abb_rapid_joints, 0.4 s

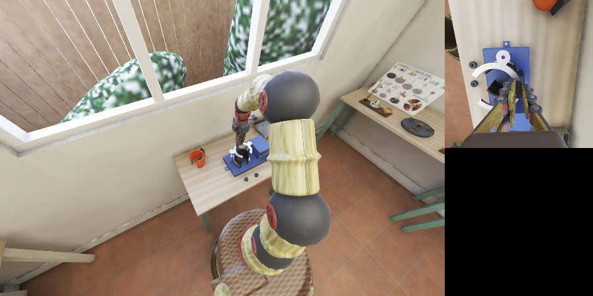R joints 16 8 35 91 0 45 -113, 556 -153 189, 2 -1 -100, 99 12 1, 11. Torso joints 259. Camera 46 161 923, 55 -23 -80, -38 -93 0
MoveAbsJ [16.3,7.9,34.9,91.4,-0.3,44.5,-112.8], vmax, fine, tool0;
g_MoveTo 11.2;
Set_torso [259.4];

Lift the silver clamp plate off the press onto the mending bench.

MoveAbsJ [11.5,3.0,35.5,96.2,-0.3,44.5,-108.5], vmax, fine, tool0;
g_MoveTo 0.0;
